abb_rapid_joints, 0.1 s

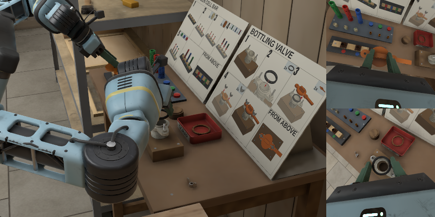R joints 106 42 -77 115 -111 63 25, 539 -73 118, 41 48 -78, 76 -65 1, 54. L joints 122 60 -90 140 53 -83 -99, 481 228 153, 68 -1 -74, -1 -100 1, 35. Torso joints 400. Base. Camera 227 -1070 691, 27 83 -48, 95 -32 -2
T_ROB_R: MoveAbsJ [106.0,41.7,-76.6,114.8,-111.0,62.8,24.5], vmax, fine, tool0;
T_ROB_R: g_MoveTo 54.1;
T_ROB_L: MoveAbsJ [122.2,60.3,-89.7,139.7,53.3,-83.1,-98.6], vmax, fine, tool0;
T_ROB_L: g_MoveTo 34.9;
Set_torso [399.9];
Set_base [0.0,0.0,0.0];

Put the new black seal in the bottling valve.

T_ROB_R: MoveAbsJ [104.6,41.6,-77.2,114.7,-112.7,61.9,24.7], vmax, fine, tool0;
T_ROB_R: g_MoveTo 46.5;
T_ROB_L: g_MoveTo 1.3;
Set_base [0.0,0.1,0.0];
